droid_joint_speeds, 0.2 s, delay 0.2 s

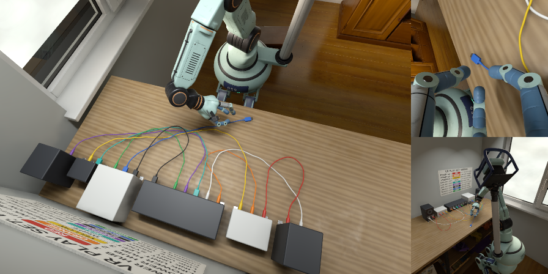R joints 19 14 110 40 83 31, 350 36 870, -25 70 -66, 23 -63 -75, 30, tips 0 -23 147, 20 12 147, -19 11 147. Torso joints 97. Base. Camera 796 126 1649, -38 -18 -91, -31 95 -6

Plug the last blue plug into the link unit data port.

[-0.06, 0.06, 0.12, 0.05, -0.17, -0.08, 0.79, 0.000, 0.000, 0.000, 0.000, 0.000, 0.000, 0.000, 0.000, 0.000, 0.000, 0.000, 0.000, 0.00]
